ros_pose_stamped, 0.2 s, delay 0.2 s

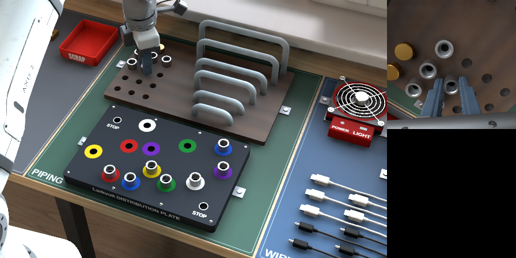R 704 -15 19, 0 0 -100, -81 -59 0, 21. Camera -251 -409 939, 64 19 -74, 27 -96 -1
pose: {position: {x: 0.7038, y: -0.0148, z: 0.0192}, orientation: {x: 0.891, y: -0.454, z: 0.002, w: 0.001}}
gripper: {position: 0.0209}

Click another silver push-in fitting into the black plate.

pose: {position: {x: 0.7021, y: -0.0146, z: 0.0355}, orientation: {x: 0.891, y: -0.454, z: 0.002, w: 0.001}}
gripper: {position: 0.0000}
